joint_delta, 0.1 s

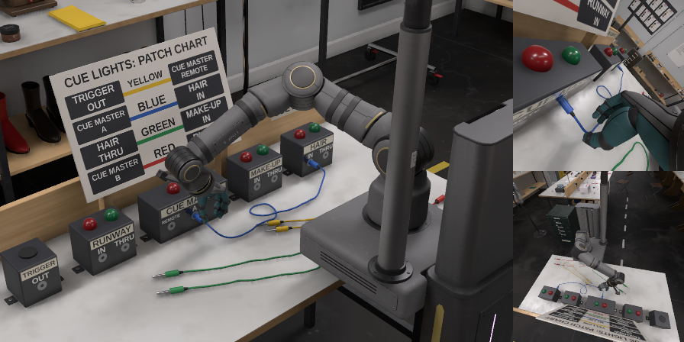R joints -10 66 59 86 108 -97 -14, 400 254 76, 3 4 -100, 15 -99 -4, 27, tips 13 19 105, 18 59 105, 4 59 105. Torso joints 577. Base. Camera -844 1182 1120, 65 -56 -51, -65 -76 0

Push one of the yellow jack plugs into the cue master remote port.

R519472511573466530444501t500500500i500500500m500500500
